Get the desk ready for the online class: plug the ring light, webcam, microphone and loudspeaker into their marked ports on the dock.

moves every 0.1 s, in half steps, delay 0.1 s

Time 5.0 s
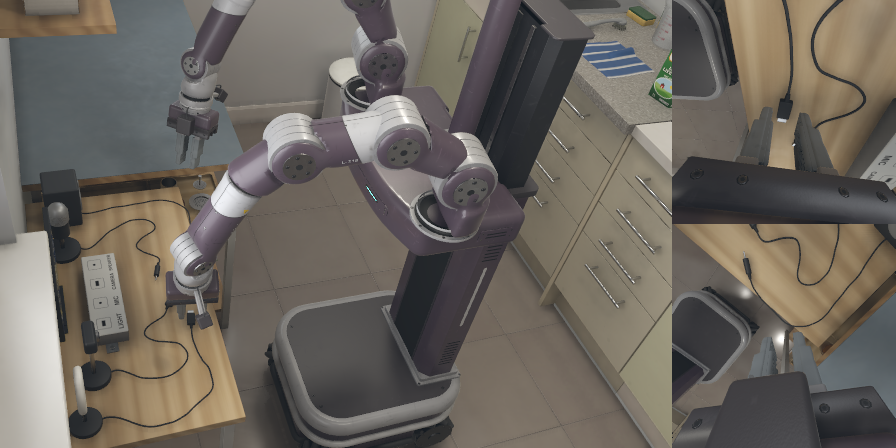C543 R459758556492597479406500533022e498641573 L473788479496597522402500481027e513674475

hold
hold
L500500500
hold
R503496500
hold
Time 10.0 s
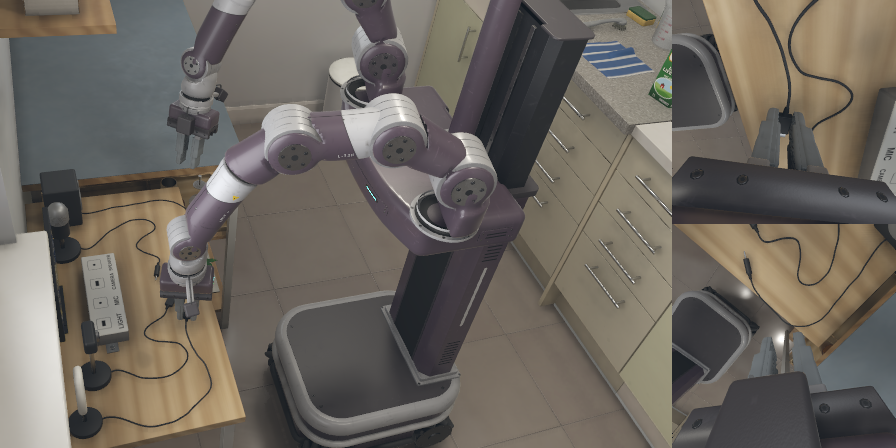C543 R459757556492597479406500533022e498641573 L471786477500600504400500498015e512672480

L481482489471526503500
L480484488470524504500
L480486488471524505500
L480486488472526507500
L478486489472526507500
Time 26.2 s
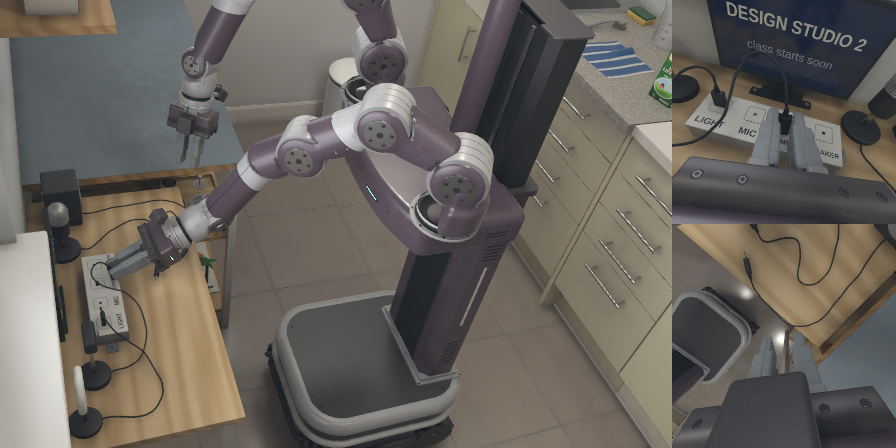C543 R459757556492597479406500533022e498641573 L430776492415536461458500591015e520701505

Re496500498 L475504497491514520500e516564482
L483504495494510515500
L491500495496504508500
L496500495498502504500
hold
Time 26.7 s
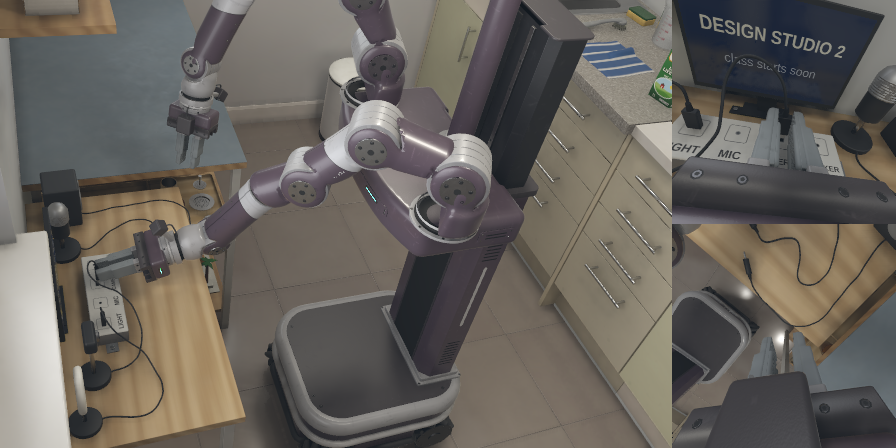C543 R459757556492597479406500533022e498641573 L425777491408523467466500594015e522711503

hold
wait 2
L503500500
L504504499
L504508499498498501500
L502510499
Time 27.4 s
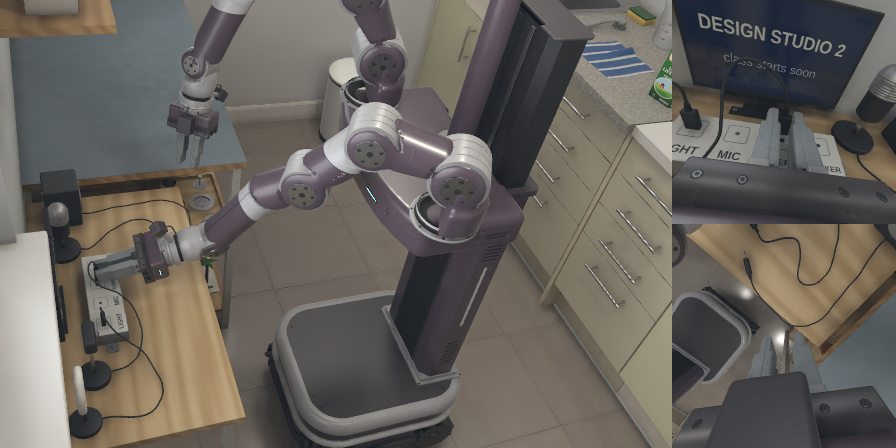C543 R459757556492597479406500533022e498641573 L425778491408522467466500594015e522712502

L503510500
L503510500500500497500
L504512499
L504516499502502496500
L504520499
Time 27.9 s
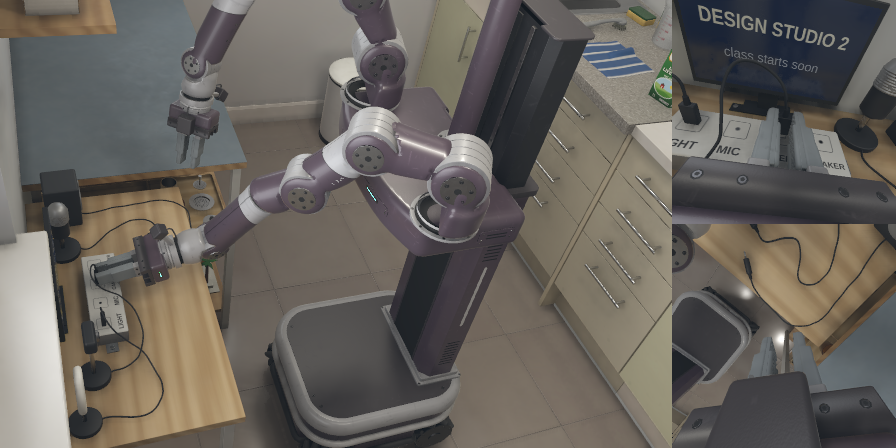C543 R459757556492597479406500533022e498641573 L425780491408521466465500594015e522715503

L507524499502500493500
L507528499502500490500
L507532499
L508538501504502489500
L508540501504502486500
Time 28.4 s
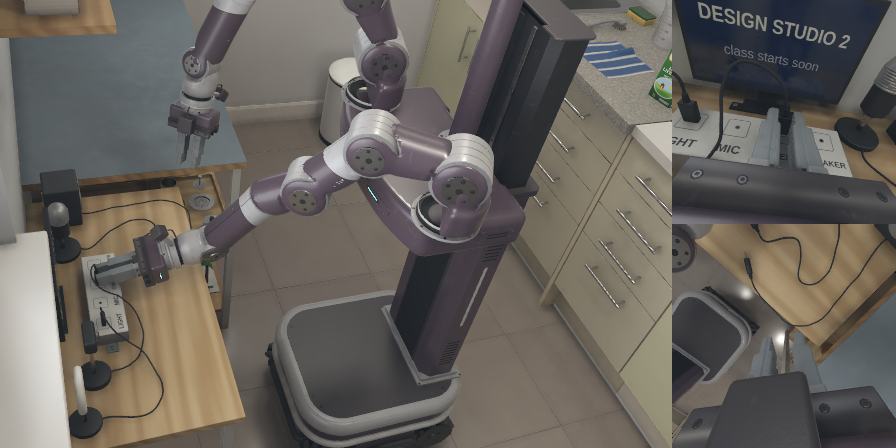C543 R459757556492597479406499533022e498641573 L425781491408521466465500594015e522717503

L510540500
L511544501504502486500
L511550501505502483500
L497502500500500500500
hold
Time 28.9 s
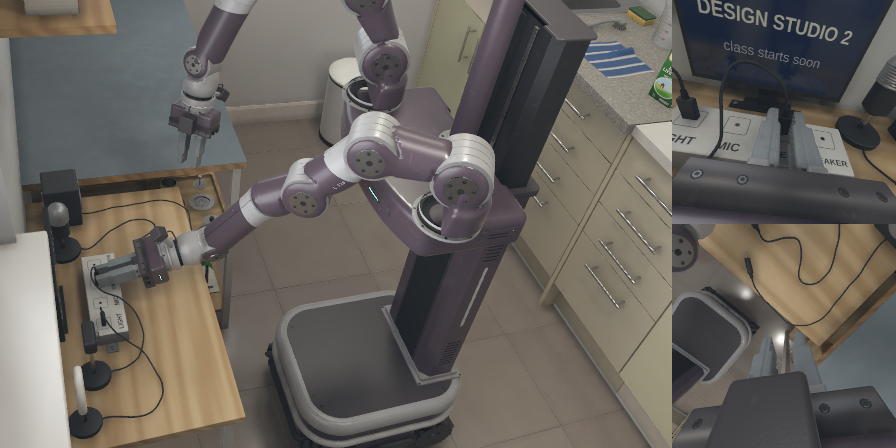C543 R460757556492597478406499533022e498641573 L425782491408522466465500594015e522718503

hold
hold
hold
hold
L497502500
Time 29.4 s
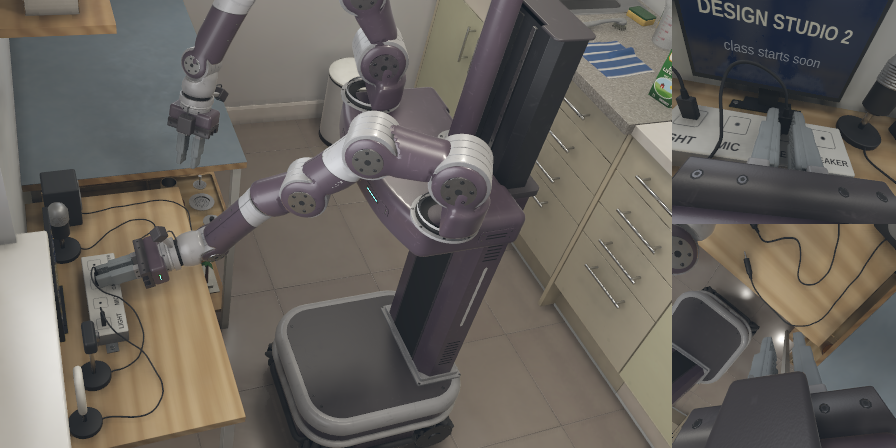C543 R459757556492597479406500533022e498641573 L425782491409521466465500594015e522717503

hold
hold
hold
L500498500500500500500
hold
hold
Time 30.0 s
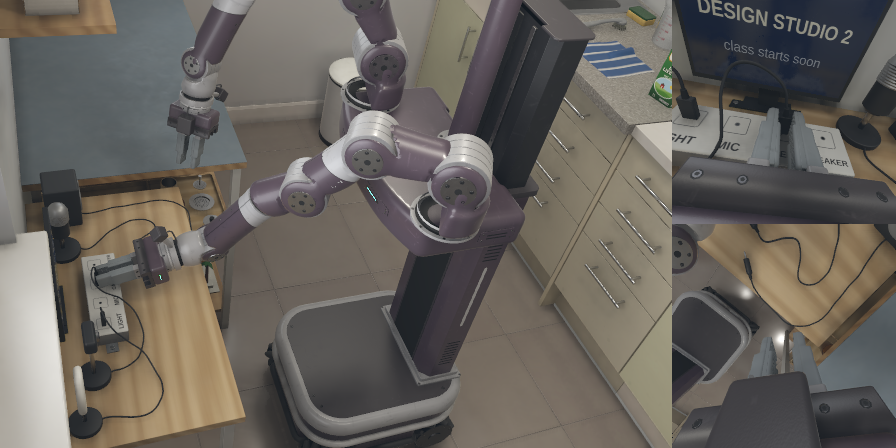C543 R459757556492597479406500533022e498641573 L425782491409521466465500594015e522717503

hold
L503498500
hold
hold
hold
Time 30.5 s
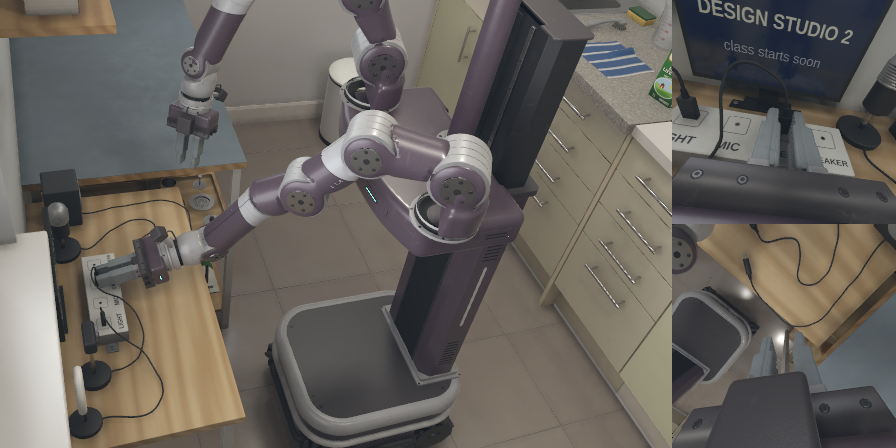C543 R459757556492597479406500533022e498641573 L425782491409521466465500594015e522717503

hold
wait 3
L503498500500500500512
hold
R503500497
R503504488 L512496498503500497500
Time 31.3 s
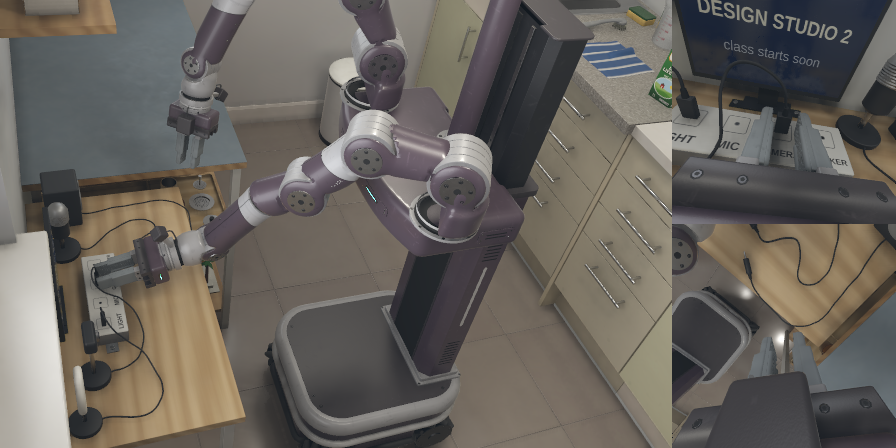C543 R459757556492597479406500533022e498641573 L425782491409521466465500594027e522717503

R504510473 L526492497505498493500
R508522450 L550484488506494485500
R512534432 L572476478508488478500
R513544420e495520471 L584470464512482473500e526402494
R512550416 L585472455513478472500
